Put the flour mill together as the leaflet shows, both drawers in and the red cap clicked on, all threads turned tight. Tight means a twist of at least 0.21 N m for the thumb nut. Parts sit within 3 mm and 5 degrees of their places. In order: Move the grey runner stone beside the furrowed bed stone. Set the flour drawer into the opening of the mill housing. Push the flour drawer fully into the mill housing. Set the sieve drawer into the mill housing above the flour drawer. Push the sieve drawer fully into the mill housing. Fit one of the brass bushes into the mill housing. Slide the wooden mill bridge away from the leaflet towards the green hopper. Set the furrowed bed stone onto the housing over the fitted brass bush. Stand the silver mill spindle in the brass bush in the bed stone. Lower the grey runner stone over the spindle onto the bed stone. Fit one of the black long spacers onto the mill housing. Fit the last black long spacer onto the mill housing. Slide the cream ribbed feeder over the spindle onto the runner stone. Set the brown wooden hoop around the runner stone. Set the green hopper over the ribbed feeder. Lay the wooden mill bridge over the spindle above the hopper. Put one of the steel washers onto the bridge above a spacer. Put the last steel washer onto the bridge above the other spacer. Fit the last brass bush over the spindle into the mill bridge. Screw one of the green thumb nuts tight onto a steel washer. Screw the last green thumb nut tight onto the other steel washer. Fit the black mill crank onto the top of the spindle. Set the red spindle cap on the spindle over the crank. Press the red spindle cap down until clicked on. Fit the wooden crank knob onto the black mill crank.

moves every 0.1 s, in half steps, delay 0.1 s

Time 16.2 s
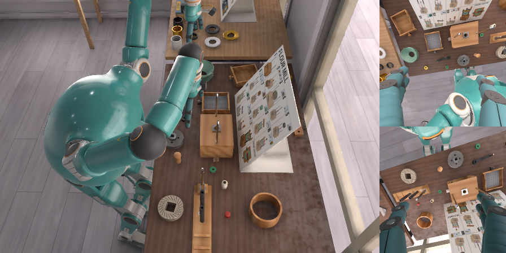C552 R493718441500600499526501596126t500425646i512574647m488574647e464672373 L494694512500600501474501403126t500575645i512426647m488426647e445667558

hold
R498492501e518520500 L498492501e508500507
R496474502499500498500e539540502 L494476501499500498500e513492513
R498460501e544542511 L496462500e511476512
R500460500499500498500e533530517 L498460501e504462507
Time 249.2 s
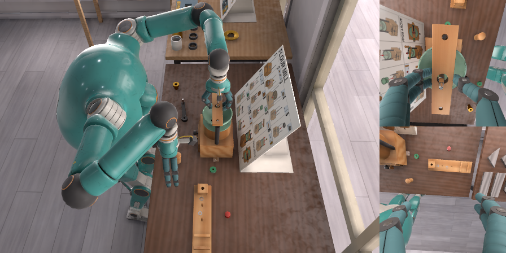C552 R475721388501600500507500400124t500429646i512570646m488570647e418695352 L516745468502600500400502504034t500526645i512474646m488474646e504691542

L500520500
L500514500
L501514502
hold
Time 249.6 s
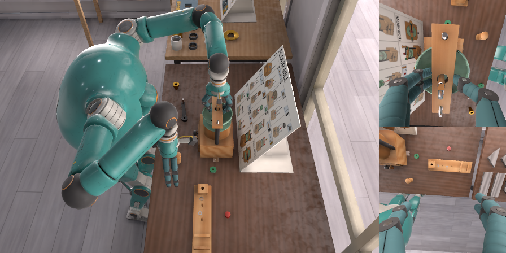C552 R475721388500600500507500400124t500429646i512570646m488570647e418695352 L516749468502600500400502504034t500526645i512474646m488475646e505694542

L500502500
Lt500480494i500517495m500516496
hold
Lt500485496i500513497m500512497
Lt500495499i500504499m500504499
Lt500501500i500499500m500499500
Lt500502500i500498500m500498500
Lt500503500i500497500m500497500
Lt500504500i500496500m500496500
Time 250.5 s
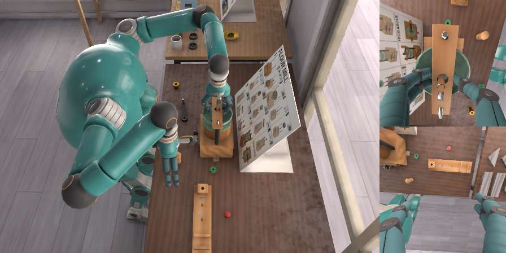C552 R475721388500600500507500400124t500429646i512570646m488570647e418695352 L516750468502600500400502504038t500528645i512473647m488473646e505694542

Lt500508500i500492500m500492500
hold
Lt500505500
hold
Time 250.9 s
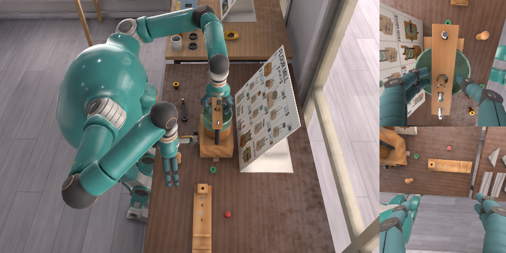C552 R475721388500600500507500400124t500429646i512570646m488570647e418695352 L516750468502600500400502504052t500535645i512466647m488466646e505694542

hold
hold
hold
Rt500498500i500501500m500501500
Rt500497500i500503500m500503500
Rt500497500i500503500m500503500
Ri500502500m500502500
Ri500501500
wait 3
R510512497500506500500t500508500i500491500m500491500 L500478500
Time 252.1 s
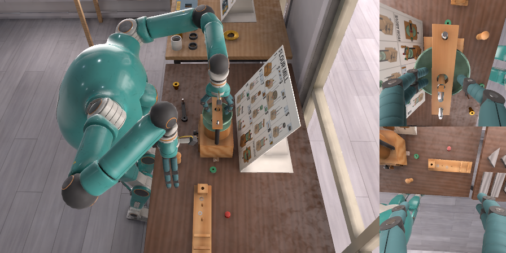C552 R475721388500600500507500400126t500425646i512574646m488574646e418695352 L516750468502600500400502504055t500537645i512464647m488464646e505694543

R522528495500516500500t500512499i500487500m500487500 L501454502
R527552495500528500500t500511499i500488500m500488500 L504430507
R527574495500540500500t500508500i500489500m500489500 L505420520500498500500
R525588496502554499500t500507500i500488500m500488500 L513424547500494500500
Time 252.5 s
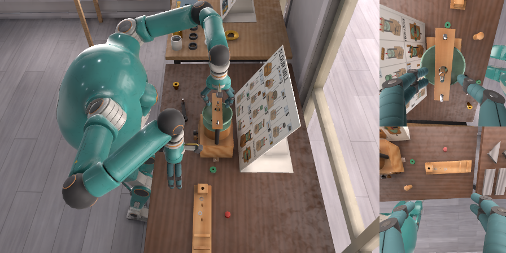C552 R480729387500600500492500400106t500437645i512561647m488561647e418695352 L517739470502600500400502504055t500537645i512464647m488464646e504690543

R525594496502564499500t500506500i500488500m500488500 L518436576500490500500
R525596496500568500500t500506500i500488500m500488500 L516448593500486500500e484470580
R525596496500568500500t500507500i500488494m500488494 L509458598500484500500
R525596496500568500500t500508500i500488490m500488490 L502464602501482502500
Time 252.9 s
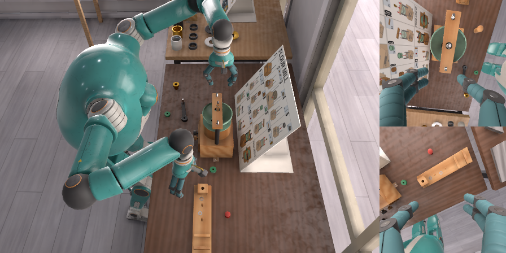C552 R485750386500600500447500415085t500445646i512546646m488546646e418696352 L520725486502600500400502495055t500537645i512464647m488464646e501683555

R524596495500568500500t500509500i500487485m500488485 L498470602501482502500
R526596494500568500500t500509496i500489489m500489489 L493470602501482502500
R525594496499566498500t500509493i500490494m500490494 L491472601501482502500
R525592496499560498500t500509489i500490498m500490498 L485474604500482500500e456492581
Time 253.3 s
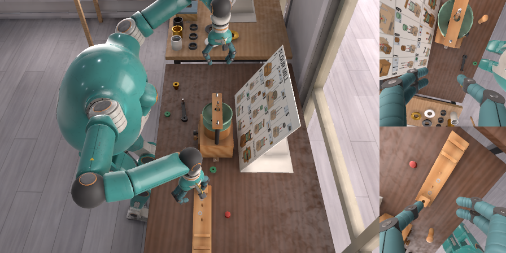C552 R491772385500600501412500452057t500456644i512530632m488530632e424695352 L519718509501600500402501481055t500537645i512464647m488464646e495681574

R524586495500552500500t500512487i500489499m500489499 L482476601500482500500e450494579
R520576495500540500500t500511491i500494500m500494500 L475478602501482502500e446496575
R516564496499528498500t500509495i500495500m500495500e542502508 L473480601501482502500
R512548496499516498500t500506498 L467484602500482500500
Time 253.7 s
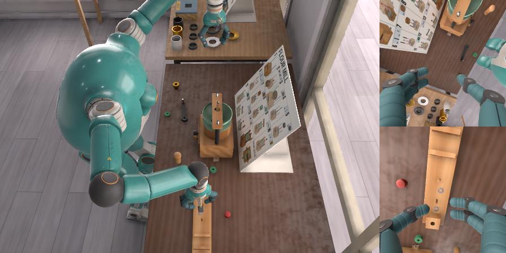C552 R495790384500600501401500486033t500470630i512520631m488520631e435696353 L514713531501600500405501468055t500537645i512464647m488464646e484680593

R508528498499508498500t500505500 L463490599502484499500
R502516499t500508500 L458498598501484502500
L453504593501486502500
Rt500505500 L454518577501490502500
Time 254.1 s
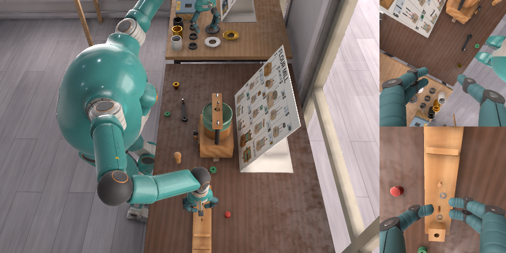C552 R497796383500600500400501491023t500478630i512518631m488518631e440697354 L506712553502600499410501456055t500537645i512464647m488464646e469683609

Rt500501499i500498499m500498499 L460532558501492502500
Rt500501500i500499500m500499500 L473534536
Rt500501499i500498499m500498499 L486528516
Rt500501500i500501500m500501500 L496516504
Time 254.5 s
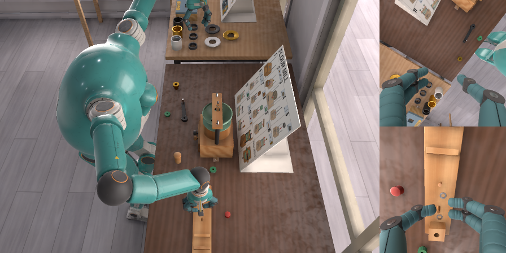C552 R497796383501600500400501491019t500480629i512517630m488517630e440697354 L498718564501600500412501452055t500537645i512464647m488464646e454687618

Rm500501500
hold
hold
R501518497
R500534496498498501500
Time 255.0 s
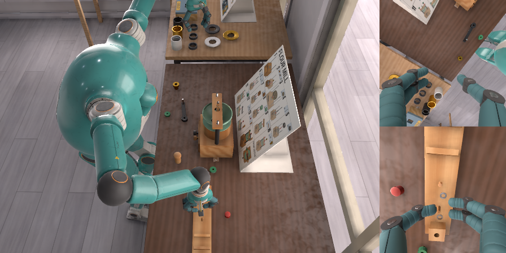C552 R497796383501600500400501491019t500481629i512518630m488517630e440697354 L498719565501600500412501452055t500537645i512464647m488464646e453688619

R500536496 L500500500
R499532498
R497524499
R500518500
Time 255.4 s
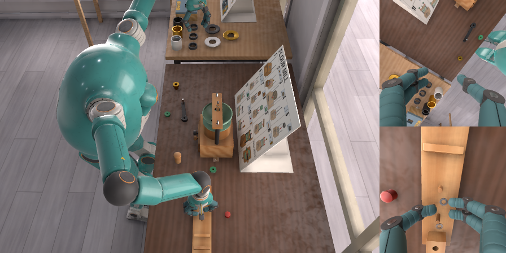C552 R497803383500600500400500490019t500481629i512518630m488517630e444698355 L498719565501600500412501452055t500537645i512464647m488464646e453688619

hold
hold
Rt500504501i500496501m500496501
Rt500505501
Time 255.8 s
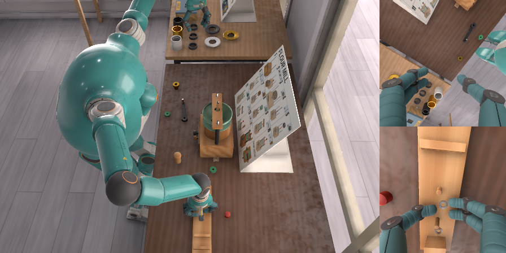C552 R497805383500600500400500490019t500482629i512518630m488517630e445699355 L498719565501600500412501452055t500537645i512464647m488464646e453688619

Ri500496500m500496500
Rt500503500i500495500m500495500
Rt500503500i500495500m500495500
Rt500503500m500495500
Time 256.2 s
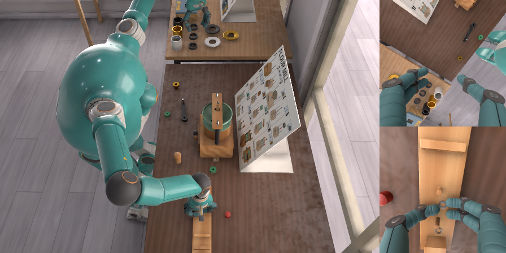C552 R497805383500600500400500490009t500486629i512513630m488512630e445699355 L498719565501600500412501452055t500537645i512464647m488464646e453688619

Rt500498500i500501500m500495500
Rm500495500
Rt500500499i500499500m500498500
Rt500502500i500498500
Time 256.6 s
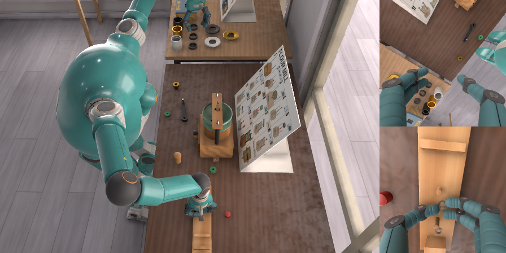C552 R497805383500600500400500490006t500486629i512512630m488506630e445699355 L498719565501600500412501452055t500537645i512464647m488464646e453688619

Rt500504499i500497499m500500499
hold
Ri500496499
Ri500496499
hold
R499500498
R500486500
R500470500
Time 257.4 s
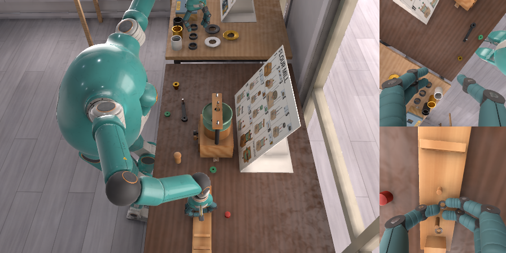C552 R497805383500600500400500490005t500487629i512512631m488506629e445699355 L498719565501600500412501452055t500537645i512464647m488464646e453688619

R497452504
R495440512501498502500
R491426527501494502500
R489420544500492500500
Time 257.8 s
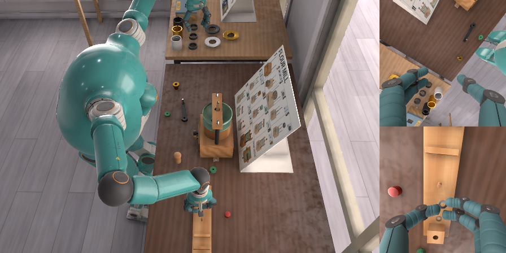C552 R496795384500600500401500490005t500487629i512513631m488506629e440697354 L498719565501600500412501452055t500537645i512464647m488464646e453688619

R487418558500490500500
R488424569501488502500
R491430574501484502500e520476512
R494434577500484500500
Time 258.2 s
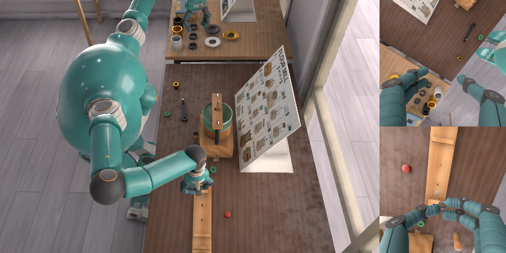C552 R494777396500600500402500483005t500487629i512513631m488506629e436694354 L498719565501600500412501452055t500537645i512464647m488464646e453688619

R497434582500482500500
R499438581501482502500
R504438583501484502500
R507440584500484500500i500495497
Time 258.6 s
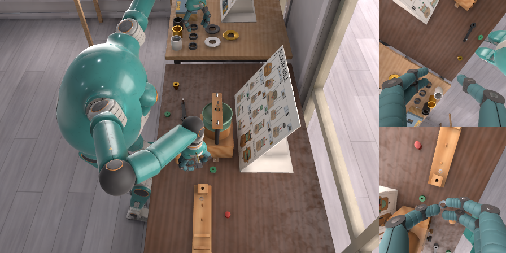C552 R493763413500600500405500470005t500487629i512513631m488506629e444688358 L498719565501600500412501452055t500537645i512464647m488464646e453688619

R509442585500482500500e557456547
R510442587501484502500
R515442587501484502500
R517444588500482500500
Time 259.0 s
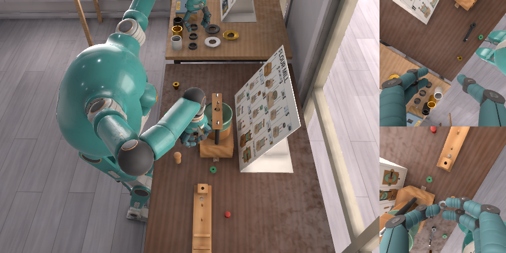C552 R495750432500600500409500458005t500487629i512513631m488506629e457679368 L498719565501600500412501452055t500537645i512464647m488464646e453688619

R519448587500482500500
R523450589500484500500e549464574
R528454591500484500500e545464580
R531458592502484499500
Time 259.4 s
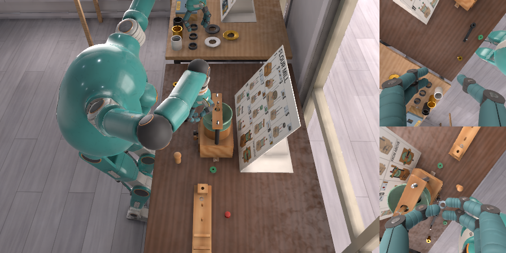C552 R499738452500600499415499447005t500487629i512513631m488506629e469671384 L498719564501600500412501452055t500537645i512464647m488464646e453688619

R535464592502484499500
R540474592500484500500
R545492589500486500500
R547514584502488499500e540512583
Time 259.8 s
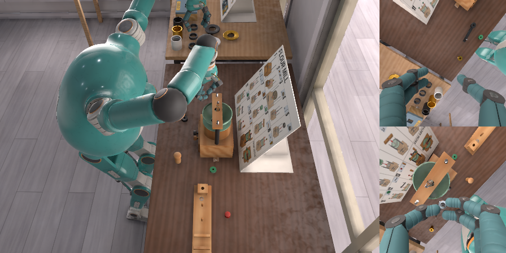C552 R507731472500600499422499437005t500487629i512513631m488506629e479667403 L498719565501600500412501452055t500537645i512464647m488464646e453688619

R540538561502492499500e532518562
R528552537502494499500
R515548517
R507536505
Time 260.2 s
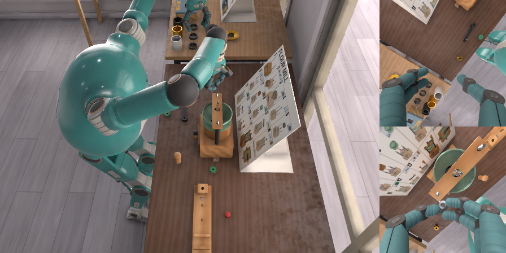C552 R515737486499600500427499432005t500487629i512513631m488506629e486671417 L498719565501600500412501452055t500537645i512464647m488464646e453688619

R503516501
hold
R500500500
hold
R500502500
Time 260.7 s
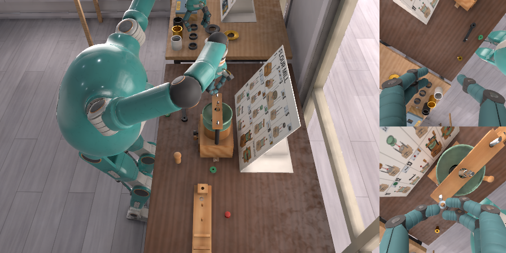C552 R516742487500600500427500431005t500487629i512513631m488506629e488673418 L498719565501600500412501452055t500537645i512464647m488464646e453688619

R503510501
R504516503
R504520503
R504520503499502498500
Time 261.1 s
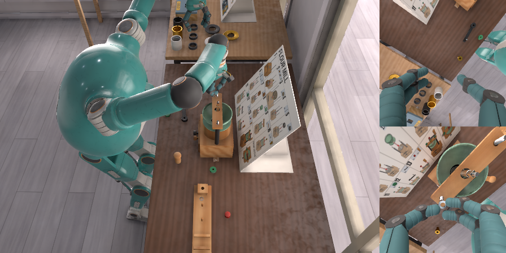C552 R516745487500600500427500431005t500487629i512513631m488506629e488674418 L498719565501600500412501452055t500537645i512464647m488464646e453688619

R501518502
R501514502
R500514500
R500516500
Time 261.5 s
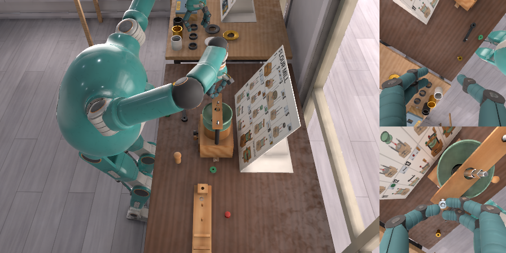C552 R517748488501600500427500432005t500487629i512513631m488506629e489675419 L498719565501600500412501452055t500537645i512464647m488464646e453688619

R500516500
R500512500
R500506500
hold
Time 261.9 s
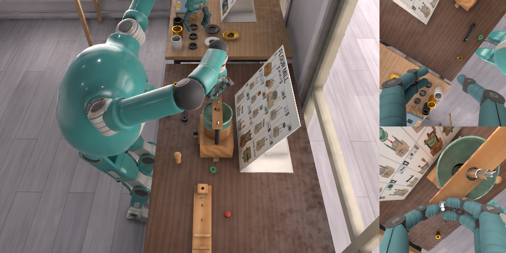C552 R517751488501600500427500432005t500487629i512513631m488506629e490676419 L498719565501600500412501452055t500537645i512464647m488464646e453688619

hold
Rt500502499
Rt500501500i500498499
Rt500499500i500501500m500501500
Rt500498500i500503500m500502500
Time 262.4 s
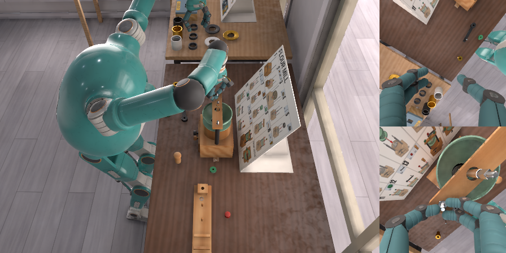C552 R516751488501600500427500432005t500487630i512513631m488506629e490677419 L498719565501600500412501452055t500537645i512464647m488464646e453688619

Rt500496500i500504500m500504500
Rt500495500i500505500m500510501
Ri500503500
Rm500507501
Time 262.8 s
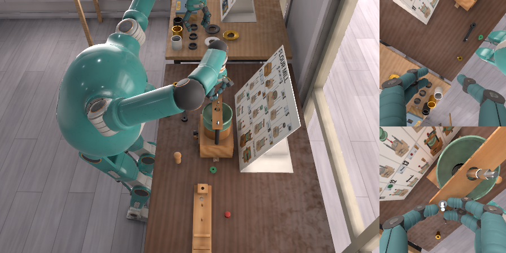C552 R517751488501600500427500432013t500483630i512516631m488510629e490677419 L498719565501600500412501452055t500537645i512464647m488464646e453688619

hold
hold
hold
hold
R500480500
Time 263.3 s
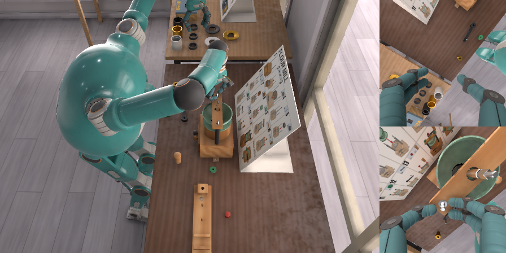C552 R517751488501600500427500432019t500481630i512518631m488517630e490676419 L498719565501600500412501452055t500537645i512464647m488464646e453688619

R496458497500498500500
R477446489500496500500
R452454477500490500500e472466467
R434480459500476500500
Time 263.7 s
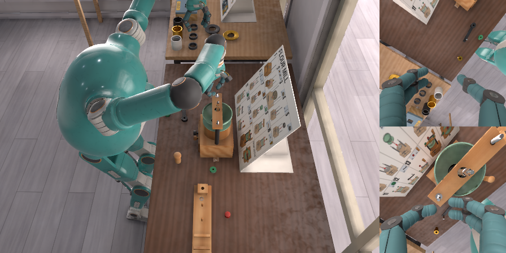C552 R513742486501600500428501430019t500481630i512518631m488517630e488673417 L498719565501600500412501452055t500537645i512464647m488464646e453688619

R424512442501462502500
R427534432499450503500
R436542427498442501500
R444548425498436501500
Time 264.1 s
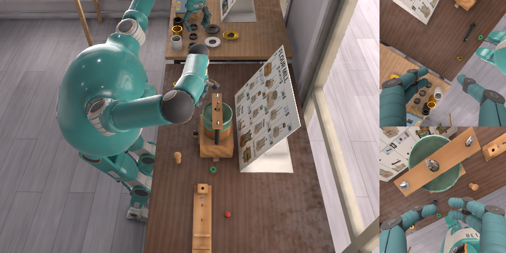C552 R498745473501600500454501411019t500481630i512518631m488517630e482672403 L498719564501600500412501452055t500537645i512464647m488464646e453688619

R451552422499432503500e473530424
R458554418499432503500
R466556414499434503500
R472560413499432503500
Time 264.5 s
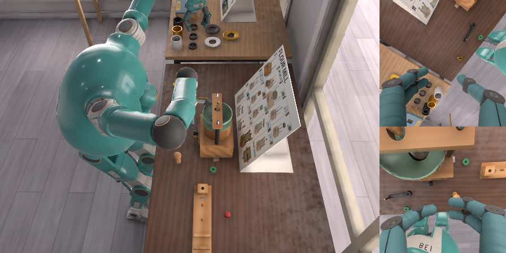C552 R487757456501600500502500400019t500481630i512518631m488517630e477678386 L498719565501600500412501452055t500537645i512464647m488464646e453688619

R481560413500432500500
R488558414500432500500e439536432
R494558413498434501500
R503558413498432501500
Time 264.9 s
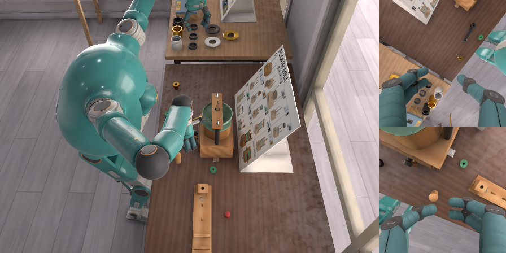C552 R484770436500600501551500414019t500481630i512518631m488517630e465688369 L498719564501600500412501452055t500537645i512464647m488464646e453688619

R509558412500432500500
R518554412500434500500
R525554413500436500500
R534550416499444498500
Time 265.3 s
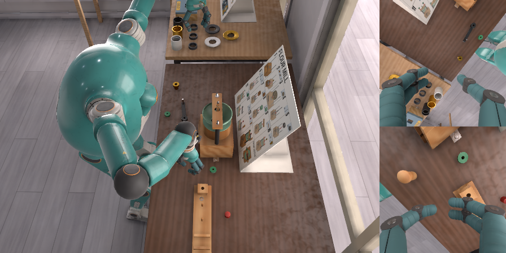C552 R487782417500600500586500449019t500481630i512518631m488517630e451695358 L498719564501600500412501452055t500537645i512464647m488464646e453688619

R540546419499452498500
R542538432500462500500
R540532446500474500500
R531526464499486498500e511502504
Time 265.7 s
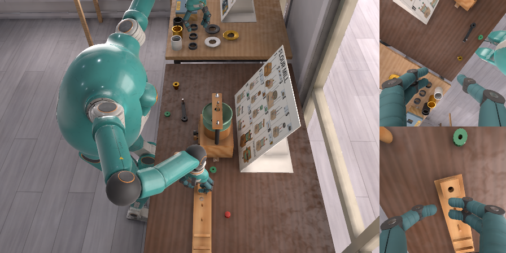C552 R495792401500600500598500479019t500481630i512518631m488517630e445699355 L498719565501600500412501452055t500537645i512464647m488464646e453688619

R520518478499494498500
R512508489
hold
hold
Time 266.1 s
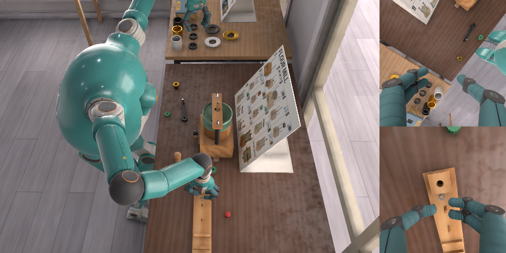C552 R499795396500600500599500483019t500481630i512518631m488517630e447699356 L498719565501600500412501452055t500537645i512464647m488464646e453687619

hold
R497518499
R497536499
R497540499501500502500
R499532498
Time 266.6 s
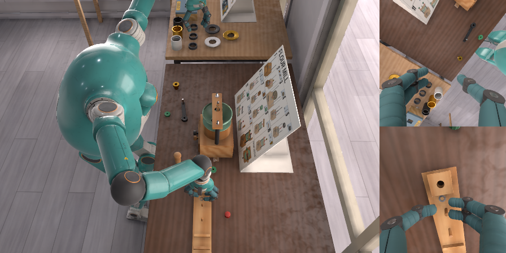C552 R498799396500600500599500483019t500481630i512518631m488517630e448701356 L498719565501600500412501452055t500537645i512464647m488464646e453687619

R500524500
R500518500
R500510500
hold
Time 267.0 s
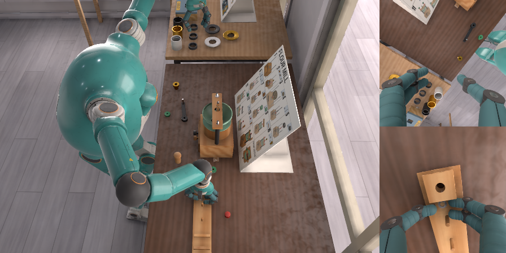C552 R498805396500600500599500483019t500481630i512517631m488517630e451703356 L498719565501600500412501452055t500537645i512464647m488464646e453687619

hold
Rt500506500i500495500m500496500
hold
Rm500496500
Rt500503500i500496500m500496500
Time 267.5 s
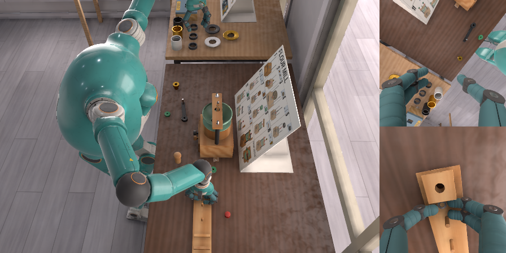C552 R498805396500600500599500483012t500485629i512514630m488515630e451703356 L498719565501600500412501452055t500537645i512464647m488464646e453687619

Ri500496501m500496501
Rt500503501i500496501m500496501
Rt500503501i500496501m500496501
Rt500500499i500500499m500500499
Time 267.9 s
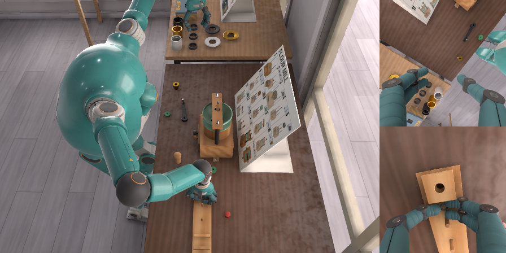C552 R498805396500600500599500483006t500488629i512510631m488511631e451703356 L498719565501600500412501452055t500537645i512464647m488464646e453687619

Rt500501498i500498498m500498498
Rt500502497
Ri500497499m500497499
R498502501t500503499
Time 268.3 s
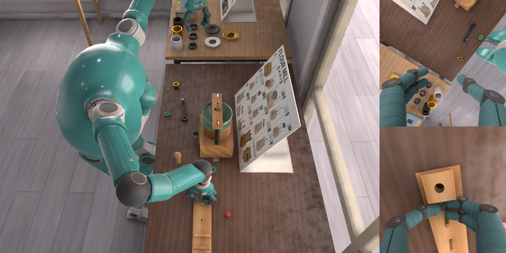C552 R498805396500600500599500483006t500488629i512510630m488510630e451703356 L498719565501600500412501452055t500537645i512464647m488464646e453687619

hold
hold
R498486501
R499468503
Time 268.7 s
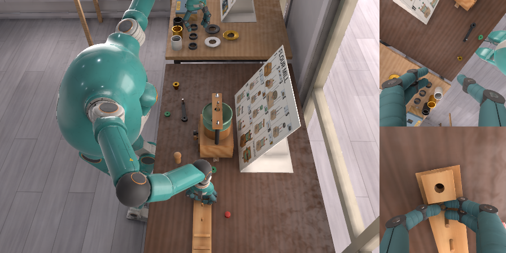C552 R498805396500600500599500483005t500488629i512510630m488510630e451703356 L498719565501600500412501452055t500537645i512464647m488464646e453687619

R504450512500498500500
R505442524
R512430541500494500500
R516422554500488500500e519474515
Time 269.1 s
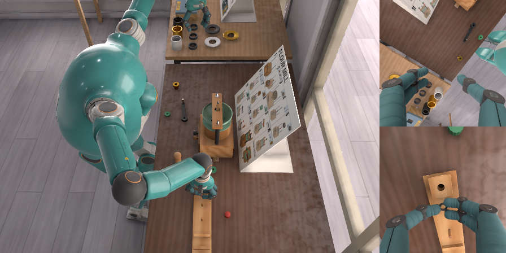C552 R499795399500600500599500484005t500488630i512510630m488510630e449700356 L498719565501600500412501452055t500537645i512464647m488464646e453687619

R520418562500486500500e529468521
R519416564498484501500e534472523
R518414563498482501500e535476525
R519416560501484502500e534472528
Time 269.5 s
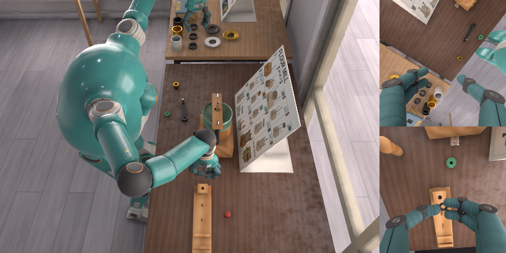C552 R503777412500600500600499494005t500488630i512510630m488510630e454694360 L498719565501600500412501452055t500537645i512464647m488464646e453688619

R520416562501484502500
R518414563500482500500
R519416564500482500500
R519420564500484500500
